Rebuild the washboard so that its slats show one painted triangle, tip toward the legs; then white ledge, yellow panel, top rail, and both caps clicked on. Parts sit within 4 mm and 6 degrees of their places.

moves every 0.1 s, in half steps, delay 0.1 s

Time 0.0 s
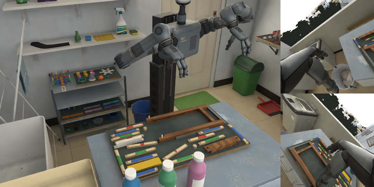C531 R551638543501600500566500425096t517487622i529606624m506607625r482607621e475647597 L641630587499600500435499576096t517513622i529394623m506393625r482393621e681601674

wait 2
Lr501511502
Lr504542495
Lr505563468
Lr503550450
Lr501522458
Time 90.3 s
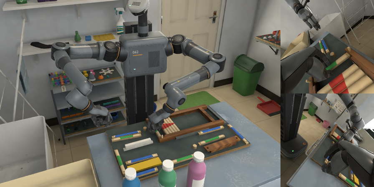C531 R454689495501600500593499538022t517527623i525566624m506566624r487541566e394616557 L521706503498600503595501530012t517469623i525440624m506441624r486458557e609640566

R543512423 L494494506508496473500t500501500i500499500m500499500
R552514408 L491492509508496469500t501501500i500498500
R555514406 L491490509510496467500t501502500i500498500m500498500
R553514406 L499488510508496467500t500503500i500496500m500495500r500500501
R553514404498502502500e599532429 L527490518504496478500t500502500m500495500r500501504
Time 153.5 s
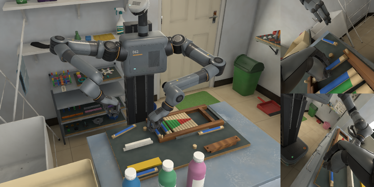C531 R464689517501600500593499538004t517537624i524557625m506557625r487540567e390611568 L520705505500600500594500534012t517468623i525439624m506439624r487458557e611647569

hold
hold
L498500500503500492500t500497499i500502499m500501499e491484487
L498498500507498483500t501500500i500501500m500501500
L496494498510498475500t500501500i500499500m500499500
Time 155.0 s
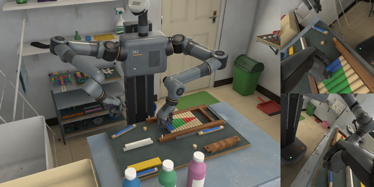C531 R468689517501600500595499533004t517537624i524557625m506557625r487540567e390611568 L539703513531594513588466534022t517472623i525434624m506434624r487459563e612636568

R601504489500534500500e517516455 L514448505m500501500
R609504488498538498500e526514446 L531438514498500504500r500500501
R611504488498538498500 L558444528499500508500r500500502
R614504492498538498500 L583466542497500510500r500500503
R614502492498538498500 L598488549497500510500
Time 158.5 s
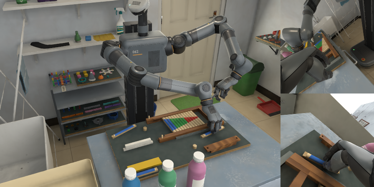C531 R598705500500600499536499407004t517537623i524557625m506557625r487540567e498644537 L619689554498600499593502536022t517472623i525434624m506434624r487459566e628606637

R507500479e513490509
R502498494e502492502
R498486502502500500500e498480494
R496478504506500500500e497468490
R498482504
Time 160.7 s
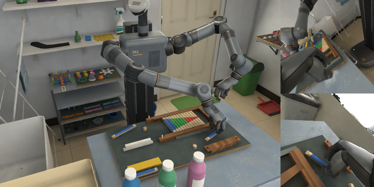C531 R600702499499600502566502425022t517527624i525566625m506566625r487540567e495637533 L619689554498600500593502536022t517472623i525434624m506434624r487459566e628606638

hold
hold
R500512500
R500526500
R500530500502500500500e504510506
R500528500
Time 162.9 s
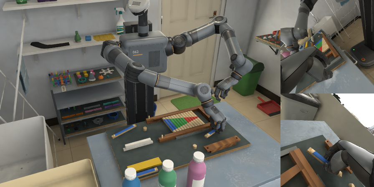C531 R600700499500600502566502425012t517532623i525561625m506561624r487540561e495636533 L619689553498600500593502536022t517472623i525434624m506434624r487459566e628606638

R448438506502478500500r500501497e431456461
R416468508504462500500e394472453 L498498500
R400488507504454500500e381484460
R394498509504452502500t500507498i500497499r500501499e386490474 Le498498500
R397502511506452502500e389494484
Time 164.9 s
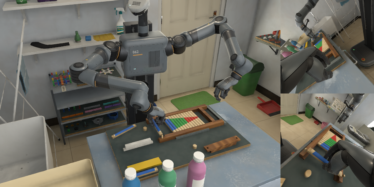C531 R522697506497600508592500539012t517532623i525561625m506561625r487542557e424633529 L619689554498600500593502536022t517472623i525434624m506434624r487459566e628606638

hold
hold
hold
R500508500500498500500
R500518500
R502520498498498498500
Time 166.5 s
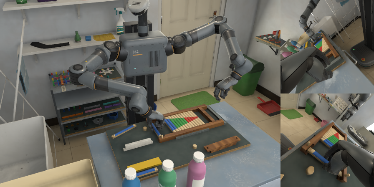C531 R522705506501600499591499541012t517533623i525561625m506561625r487542557e422637530 L619689554498600500593502536022t517472623i525434624m506434624r487459566e628606638

R523502510t500503499i500498499m500498499e517494491 L473500490500494500500
R548500521t500501500i500499500m500499500 L446502480500488500500
R554500524t500499500i500501500m500501500 L424504473500484500500
R547496519500502500500 L407504466500480500500
R529472510t500501500 L401502465500478500500
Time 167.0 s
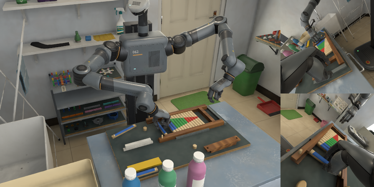C531 R531705510500600500591500541014t516531624i525562625m506561625r487542557e427636527 L606690549499600500589501545022t517472623i525434624m506434624r487459566e628606637

R508442503 L399502465500476500500
R500416502m500501500r500499502 L397504465498476500500
R500408500r500499505e494456500 L403504467498478500500
R502424500r500499507 L426502475498484502500
R502452500t500499500 L451500483498490502500
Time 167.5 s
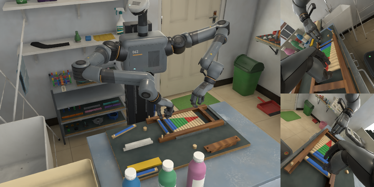C531 R533689511501600500592500540014t517532624i525562624m506562624r487541559e428630527 L582691540499600501579500562022t517472623i525434624m506434624r487459566e631611631

R500464500r500500505 L465502488498492500500
R500466500 L467502488498492500500e507528485
R500466500 L463504491500494500500e511554485
R500462500 L461504491500492500500e513586491
R500452500e500494500 L453502483500490500500e509642483
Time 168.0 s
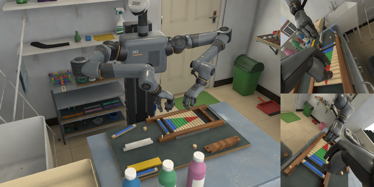C531 R533676511501600500592500540015t516531624i525562624m506562624r487541566e428625527 L569691536499600501573500568022t517472623i525433624m506434624r487459566e633619626

R500438500e502474502 L442502478500486500500e492682470
R494434494e500464504 L438502474498482500500e471666456
R467438482e483472511 L422502471498480500500e461620433
R438450468502502500500e465486519 L403502467500478498500
R415472456e450492528 L393504465500478498500
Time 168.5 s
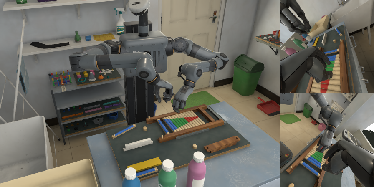C531 R529660508500600499592500540015t516531624i525562624m506562624r487541566e426619528 L552692530498600501561501579022t517472623i525433624m506434624r487459566e630658615

R402492451 L393504465500478498500
R400500449 L395504467500478500500
R402500451500502502500 L397504467498478500500
R402500451 L399504467498478500500
R404500453502502500500e472494524 L399504467498478500500
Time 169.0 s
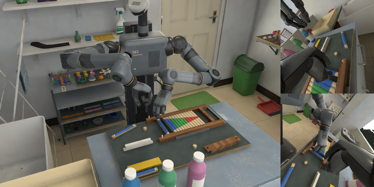C531 R505658496501600500592499539015t516531624i525562624m506562624r487541566e413619536 L526693521498600501544500590022t517472623i525433624m506434624r487459566e611673588

R421502461 L397506467500472498500
R442500470 L399508467500464500500e399496427
R471500484 L408510468498452500500e393490437
R494500496 L416512472498440500500e388480442
L428512479500432500500e396462445
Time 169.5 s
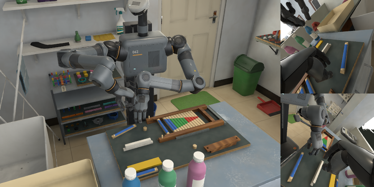C531 R487658486502600501593498538015t516531624i525562624m506562624r487541566e408618540 L497695511499600501507499600022t517472623i525433624m506434624r487459566e584675567

L439510482500430500500e404446451
L445512482498432500500e405442459
R500500500 L451514481498434500500e404444471
L461518485500448500500e419458486
L473522492500466500500e444472496
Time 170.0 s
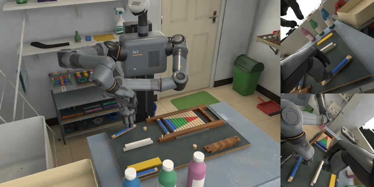C531 R487658486501600501593499538015t516531624i525562624m506562624r487541566e408618540 L481699505499600501446499584022t517472623i525433624m506434624r487459566e556662555

L488516497498482500500e472486500
hold
hold
L502500500
hold
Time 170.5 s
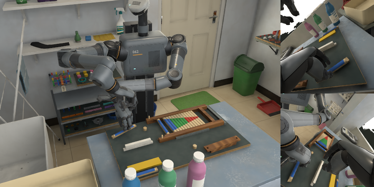C531 R487658486501600501592499538015t516531624i525562624m506562624r487541566e408618540 L478702504500600500437500577022t517472623i525433624m506434624r487459566e548658554

hold
Rt500503500i500498500m500497500 L500512500e502494496
Rt500505500i500496500m500495500 L502526500502500500500e504486494
Rt500505500i500496500m500495500 L504530498e504488494
Rt501503499i500499499m500499499 L502526498e500492496
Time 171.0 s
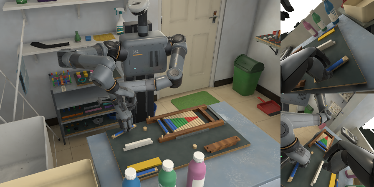C531 R487658486501600501593499538009t516534624i525559624m506559625r487541566e408618540 L479706504500600501437499577022t517472623i525433624m506434624r487459566e549656554

Rt501507498i500497499m500497499r500500498 L500514500
Rt500501500i500500501m500499500r500499500
Rt500503499i500499500m500498499r500500499
Rt500504499i500498499m500498499r500500497
Rt500498501i500499500m500501501r500500501
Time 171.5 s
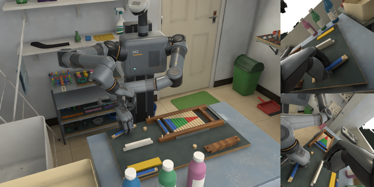C531 R487658487501600501593499538001t517539622i524557624m506556623r487540565e408618540 L479708504499600501437499577021t517472623i525434624m506434624r487459566e549655553

Rt500499501m500501501 Lt500501500
Rt500503500i500498500m500499500r500500499 Lt500496500i500504500m500505500
Rt500498500i500501500m500501500r500500501 L500502500e500490496
Ri500501500 L500500500i500505500m500505500e502488496
Rt500496501 Lt500495500i500505500m500503500
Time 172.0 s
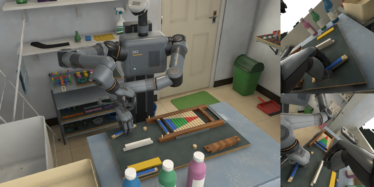C531 R487658487501600501593499538000t517539623i524556624m506556624r487540566e408618540 L479707504499600501437499577016t517470624i525437625m506439624r487459566e549654553

Lt500499500i500499500m500501500
Lt501495499i500501500m500502499r500500499
Lt501492498i500502499m500503498r500500497
hold
L500486500t501492498i500503499m500504499r500500497e502484494
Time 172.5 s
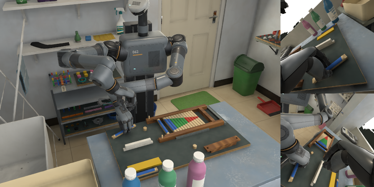C531 R487658486501600501593499538004t517537624i524557624m506557624r487540567e408618540 L479707504500600501437499577013t517469624i525439624m506440624r487459564e549654552

L502460500r500500497e507456485
L510444499500514500500e526428476
L524444500502536502500m500505498r500500497e567428477
L540458501502554502500e591452486
L550478502502564502500t500493498r500499497
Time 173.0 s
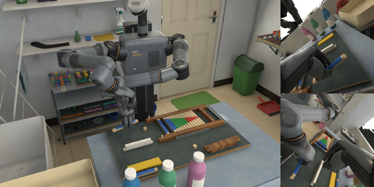C531 R486658486501600501593499538004t517537624i524557624m506557624r487540567e408618540 L482696504499600501452498588012t517468623i525439624m506440625r487459560e557641548

L554494502502568502500
L552500502504568502500
L550500500504568504500r500499498
L552500500502568504500
L552498500502568504500
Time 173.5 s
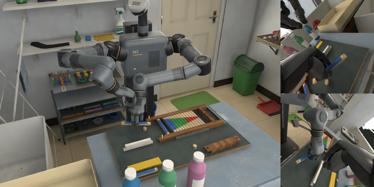C531 R487658486501600501592499538004t517537624i524557624m506557624r487540567e408618540 L496695505499600504514496599012t517468623i525439624m506440625r486458557e586637552

L552500502502568506500
L554500500502570506500
L554500500504568506500
L554500498504568506500
L552500498502566506500
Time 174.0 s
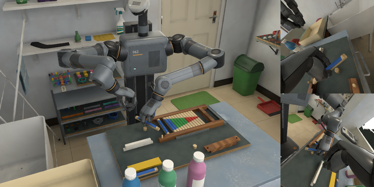C531 R487658486501600501592499538004t517537624i524557624m506557624r487540567e408618540 L511695506498600507572497569012t517468623i525439624m506440625r486457556e606632562

L544504499500558506500
L532516498502544506500
L520518499502526504500
hold
hold
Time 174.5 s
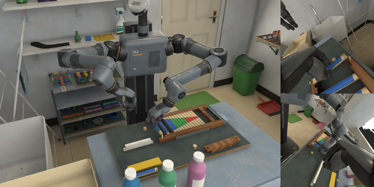C531 R487658486501600501593499538004t517537624i524557624m506557624r487540567e408618540 L520697505496600509594501535012t517468623i525439624m506440625r486457556e610631566

L500500502
hold
hold
hold
L500502500502510500500
L502506500502516502500
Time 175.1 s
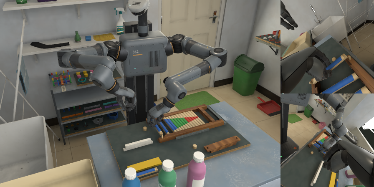C531 R487658486501600501593499538004t517537624i524557624m506557624r487540567e408618540 L520697505496600509594501535012t517468623i525439624m506440625r486457556e610631566

L500512500502510502500
L500516500
L502516496
L504514494
L502516498496500498500
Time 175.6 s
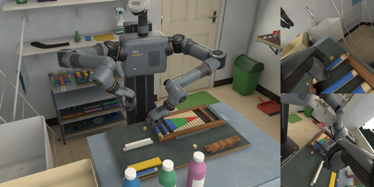C531 R487658486501600501592499538004t517537624i524557624m506557624r487540567e408618540 L520701505496599511596501528012t517468623i525439624m506440625r486457556e609635565

L500518502492500497500
L500518502488500497500e502496502
L498516504488500497500e502494502
L498510504e502498502
Le500500500
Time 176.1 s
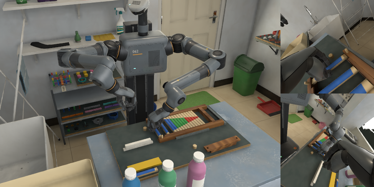C531 R487658486501600501593499538004t517537624i524557624m506557624r487540567e408617540 L520705505498600503596501528012t517468623i525439624m506440624r486457556e609635565

hold
hold
hold
hold
R507514479500518500500 L500500500503498492500t500496499i500502499m500502499
R513532455498538500500 L498498500507496481500t500501500i500501500m500501500
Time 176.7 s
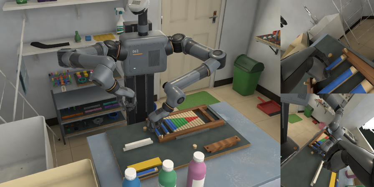C531 R487658486501600501592499538004t517537624i524557624m506557624r487540567e408617540 L520706505498600502596501528012t517468623i525439624m506441624r486457556e609634565

R517546435498554500500 L494494498508494473500i500499500m500499500
R520554420500564500500 L494492498508494469500t500501500i500498500m500498500
R524558414498570498500e517510485 L494490498510492467500t500502500i500497500m500497500
R524558416496570498500 L500488500508492469500t500503500i500497500m500497500
R526556416496570500500 L527492512505494480500t500502500m500496500r500501503
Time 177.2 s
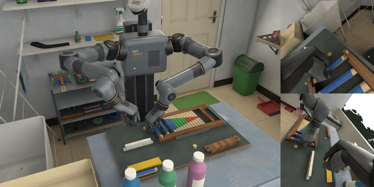C531 R492671469501600501599499488004t517537624i524557624m506557624r487540567e411621537 L520704505522597510591475532016t517470624i525437624m506438624r486457556e601628558

R526556416498572500500 L558496522501498490500i500498500r500502506
R530556418496572498500 L574498529r500502506e549480535
R530556418496570498500e554518468 L574500529
R526556418496570500500e566522465 L562500524r500500502
R524556420496566500500e578532468 L551498518502498500500e536494534
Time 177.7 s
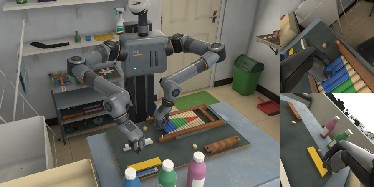C531 R500687446501600501570500429004t517537624i524557624m506557624r487540567e423626529 L534703511532594513588466534022t517472623i525434624m506434625r487460562e608622564

R518556441496550500500e565534477 L536480505500494500500i500501500e528494528
R511544461496532500500 L531460490494484500500
R505524482496516500500 L548464471486466501500
L567480455480450505500r500500502
L581492448478442508500r500500503
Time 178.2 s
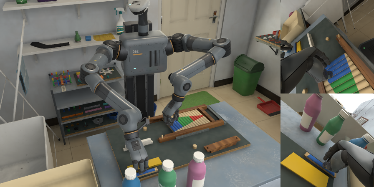C531 R504699432501600501538500407004t517537624i524557624m506557624r487540567e438633524 L545697511530595512584468543022t517472623i525434624m506434624r487459563e616619573

L583498448480440507500
L582500446480438507500
L582500446482438507500i500499500
L582500446482438507500e511508517
L582500446485438509500
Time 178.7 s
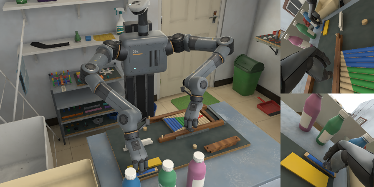C531 R504699432501600500537499407004t517537624i524557624m506557624r487540567e438633524 L569696495516598508543486589022t517472623i525434624m506434624r487459566e624621583

L583500448487438509500
L585500448489438509500
L585502448489438511500
L579504448491440511500
L561512462495454508500
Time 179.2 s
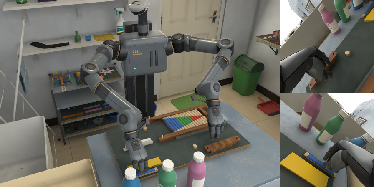C531 R504699432501600499537499407004t517537624i524557624m506557624r487540567e438633524 L589696482505600503491497600022t517472624i525434624m506434624r487459566e624626584

L540518473496470504500
L519514489498484500500
L504506498
L500500500
L500500500500500500500
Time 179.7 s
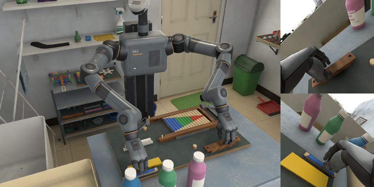C531 R504699432501600500537499407004t517537624i524557624m506557624r487540567e438633524 L601699474499600500461499592022t517472624i525433624m506434624r487459566e623630580

hold
hold
R500512502 Lt500506500i501494500m500494500
R500524504 Lt500509500i501491500m500491500
R500528502 Li501493500
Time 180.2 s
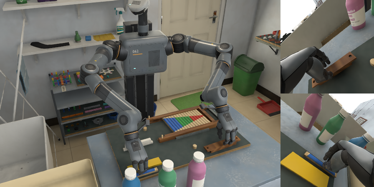C531 R504701432501600500537499407004t517537624i524557624m506557624r487540567e438633524 L601699474499600500461499592028t517475624i526430624m506431624r487459566e623630580

R502524498
R505514486
R510504473
R509502479 L500500500
R504500494
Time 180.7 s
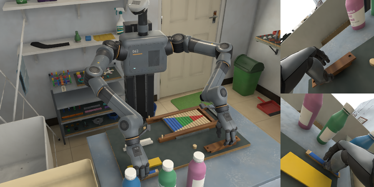C531 R505705429501600500537499407005t517536624i524557624m506557624r487540567e443637523 L601699474499600500461499592040t516481623i526425624m506425625r487459566e623630580

R498488502502500500500
R496478504504500502500t500502499
R498482504
hold
Rt500499500
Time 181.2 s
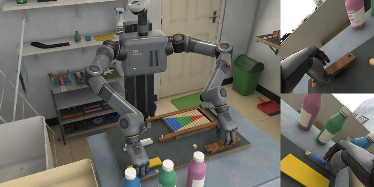C531 R505702429500600502537501407004t517537623i524557624m506557624r487540567e443635523 L601699474499600500461499592040t516481623i526425624m506425625r487459566e623630580

hold
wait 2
Rt500496500i500504500m500504500
R500502500t500491500i501509500m500509500
hold
R500506500
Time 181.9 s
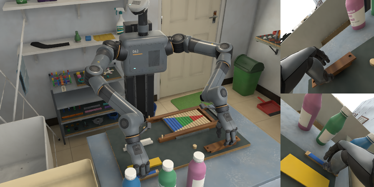C531 R505702429500600502537501407009t517534623i525559624m506560624r487540567e443635523 L601699474499600500461499592040t516481623i526425624m506425625r487459566e623630580

R500512500500498500500
R500520500
R500524500500498500500
R498524500
R498514500
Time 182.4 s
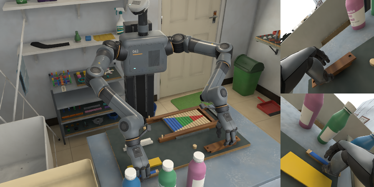C531 R505705429500600502538501407022t517528623i525566624m506566624r487540567e444637523 L601699474499600500461499592040t516481623i526425624m506425625r487459566e623630580

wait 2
R500504500
Rt500502500i500498500m500498500
R500500500t500504500i500496500m500496500
R500498500m500496500
Ri500496500m500496500
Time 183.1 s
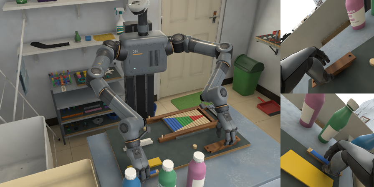C531 R505707429500600502538502408019t517528623i525564624m506564624r487540567e445638523 L601699474499600500461499592040t516481623i526425624m506425625r487459566e623630580

Rt500503500i500496500m500496500
Rt500499500i500501500m500501500
Rt501503499i500500499m500499499r500500499
Rt501507498i500498499m500498499r500500497
R500494500m500497499
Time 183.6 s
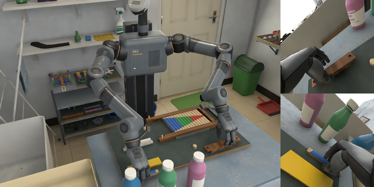C531 R505707429500600502538502408015t517530623i525562624m506562624r487540567e444638523 L601699474499600500461499592040t516481623i526425624m506425625r487459566e623630580

R500470500t500505499r500500497e494480498
R500442500i500496499m500497499r500500497e488466499
R500418504500498500500r500500497e484456499 Le500492498
R503408514502492500500t500505499r500500497e478452502
R511426543502474500500r500500497
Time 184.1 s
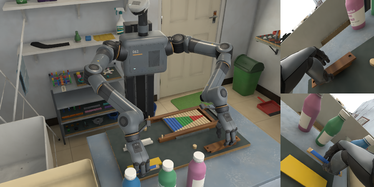C531 R505696429500600502539501408013t517532623i525561624m506561624r487540562e442632523 L601699474499600501461499592040t516481623i526425624m506425625r487459566e623629580

R518458579504454500500
R521480597504442500500t501506498m500497499r500501498
R521494605504438500500
R524502607506436500500
R526502606506436500500t501506499r500501499e469498514
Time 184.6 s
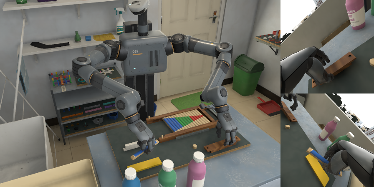C531 R509684450499600502573502432012t517532623i525561624m506561624r487541558e428625527 L601699474499600500461499592040t516481623i526425624m506425625r487459566e622629580

R526500606506436498500e479498510
R526500608508434497500e483504509
R526502608508434497500e490512505
R526502606508436497500e498512500
R526502606508436497500e504512498 Le502498500
